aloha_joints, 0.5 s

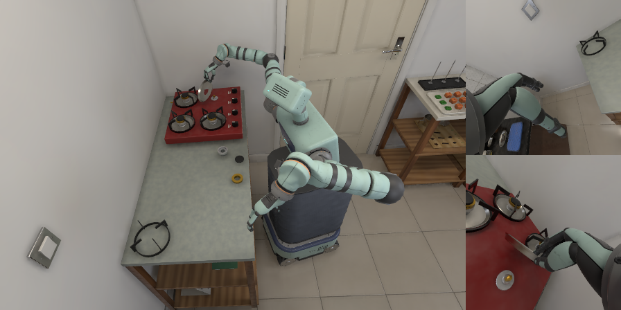R joints 117 133 -105 77 -73 70 120, 366 -686 202, 12 1 -99, 99 2 12, 0, tips 12 34 104, 23 41 104, 5 46 105. L joints 62 134 -19 106 144 -94 59, 400 426 385, 0 0 -100, -97 -25 0, 81, tips 13 10 103, 18 -89 104, 3 -90 105. Torso joints 156. Base. Camera 530 816 1118, -11 -67 -73, -96 26 -9
[1.081, 2.331, -0.332, 1.854, 2.513, -1.635, 1.031, 1.00, 0.013, 0.010, 0.103, 0.018, -0.089, 0.104, 0.003, -0.090, 0.105, 2.040, 2.321, -1.828, 1.342, -1.280, 1.230, 2.091, 0.00, 0.012, 0.034, 0.104, 0.023, 0.041, 0.104, 0.005, 0.046, 0.105, 0.156, 0.000, 0.000, 0.000]

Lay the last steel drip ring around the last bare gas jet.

[1.079, 2.330, -0.331, 1.854, 2.511, -1.634, 1.031, 1.00, 0.013, 0.010, 0.103, 0.018, -0.089, 0.104, 0.003, -0.090, 0.105, 2.097, 2.487, -1.980, 1.455, -1.254, 1.140, 2.006, 0.00, 0.013, 0.050, 0.096, 0.016, 0.032, 0.100, 0.005, 0.035, 0.099, 0.156, 0.000, 0.000, 0.000]
